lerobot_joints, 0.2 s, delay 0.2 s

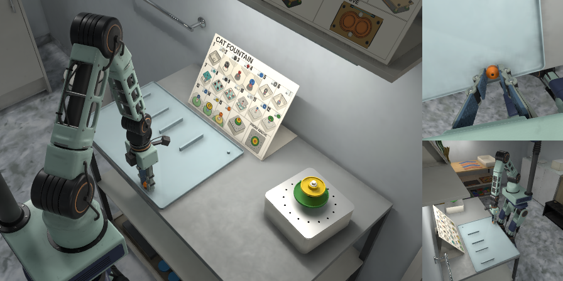R joints -29 39 -2 133 7 9 23, 331 155 28, 0 0 -100, -4 -100 0, 26. Torso joints 416. Base. Camera -137 -694 1205, 46 52 -72, 74 -67 -1
{"j1.pos": -28.9, "j2.pos": 39.0, "j3.pos": -1.7, "j4.pos": 132.5, "j5.pos": 7.2, "j6.pos": 8.6, "j7.pos": 22.9, "grip.pos": 19, "t1.pos": 416.2, "forward.pos": 0.0, "left.pos": 0.0, "turn_left.pos": 0.0}

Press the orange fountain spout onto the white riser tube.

{"j1.pos": -26.7, "j2.pos": 31.1, "j3.pos": -3.0, "j4.pos": 133.6, "j5.pos": 5.9, "j6.pos": 15.4, "j7.pos": 21.1, "grip.pos": 12, "t1.pos": 416.2, "forward.pos": 0.0, "left.pos": 0.1, "turn_left.pos": 0.0}
